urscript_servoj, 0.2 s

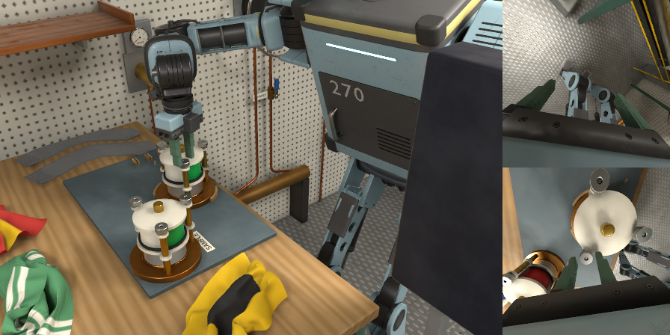R joints 96 56 -76 117 83 -95 135, 434 -266 955, 0 -1 -100, -97 -25 0, 34. L joints -25 8 3 136 -156 84 -155, 153 221 708, 8 -29 -95, 37 -88 30, 110. Torso joints 450. Base. Camera 976 542 1487, -59 -63 -51, -72 69 -3
servoj([1.6819, 0.9838, -1.3250, 2.0456, 1.4489, -1.6646, 2.3595]) # right
rq_move(175) # right
servoj([-0.4438, 0.1363, 0.0478, 2.3798, -2.7215, 1.4594, -2.6996]) # left
rq_move(0) # left
set_torso([0.450])
set_base([0.000, 0.000, 0.0000])

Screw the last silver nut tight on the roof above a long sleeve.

servoj([1.7302, 0.9797, -1.2867, 2.0607, 1.5103, -1.7249, 2.3798]) # right
